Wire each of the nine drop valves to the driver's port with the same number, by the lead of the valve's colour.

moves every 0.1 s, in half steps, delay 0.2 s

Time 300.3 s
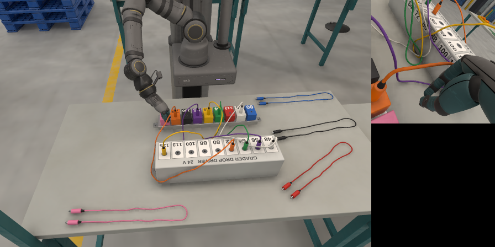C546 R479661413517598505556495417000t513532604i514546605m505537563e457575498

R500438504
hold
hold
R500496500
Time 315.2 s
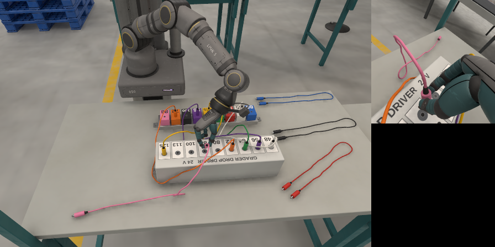C546 R514649369508595470403501476003t512529604i513550606m506538553e490581451

hold
hold
R498502500498500500500
R498506500496500500500
R498510500
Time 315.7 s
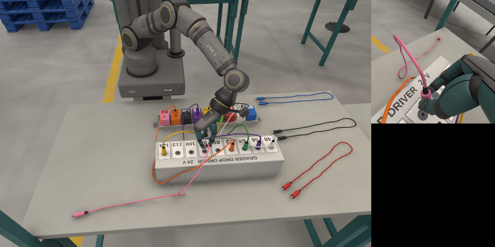C546 R515649369508595470403501476003t512528604i513550606m506538553e490580451

R498514500496500500500
R498520500496500500500
R498526500
R498524498
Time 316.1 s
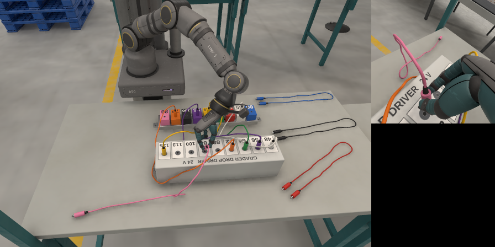C546 R515651369508594468403500476003t512528604i513550606m506538553e491581451

R498518498
hold
hold
hold
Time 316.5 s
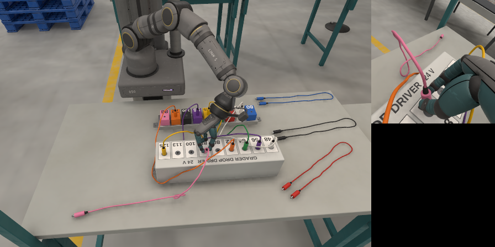C546 R515654369508594467403500476003t512528604i513550606m506538553e492582451

hold
hold
hold
R498500502
